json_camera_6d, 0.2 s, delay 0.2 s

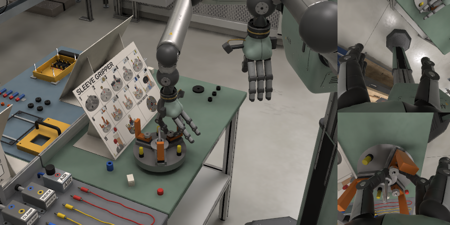R 8 69 1637, 5 82 57, 89 22 -39, 19, tips 0 -19 145, 23 97 134, 0 18 146, -23 94 137. L 238 -90 1280, 1 81 59, -14 -58 80, 126, tips 0 76 145, 23 -74 147, 0 -74 147, -23 -74 147. Base. Camera 1119, -1 -81 -59
{"right": {"position": [0.008, 0.069, 1.637], "rotation": [0.449, -0.529, 0.720, 0.892, 0.223, -0.392], "gripper": 0.019, "thumb": [0.000, -0.019, 0.145], "index": [0.023, 0.097, 0.134], "middle": [0.000, 0.018, 0.146], "ring": [-0.023, 0.094, 0.137]}, "left": {"position": [0.238, -0.090, 1.280], "rotation": [-0.990, 0.091, -0.110, -0.143, -0.581, 0.801], "gripper": 0.126, "thumb": [0.000, 0.076, 0.145], "index": [0.023, -0.074, 0.147], "middle": [0.000, -0.074, 0.147], "ring": [-0.023, -0.074, 0.147]}, "base": [0.000, 0.000, 0.000]}

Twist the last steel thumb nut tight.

{"right": {"position": [0.007, 0.070, 1.637], "rotation": [0.937, -0.219, 0.272, 0.348, 0.517, -0.782], "gripper": 0.004, "thumb": [0.000, -0.010, 0.142], "index": [0.023, 0.089, 0.139], "middle": [0.000, 0.005, 0.142], "ring": [-0.023, 0.090, 0.140]}, "left": {"position": [0.238, -0.090, 1.280], "rotation": [-0.990, 0.092, -0.110, -0.143, -0.581, 0.801], "gripper": 0.126, "thumb": [0.000, 0.076, 0.145], "index": [0.023, -0.074, 0.147], "middle": [0.000, -0.074, 0.147], "ring": [-0.023, -0.074, 0.147]}, "base": [0.000, 0.000, 0.000]}
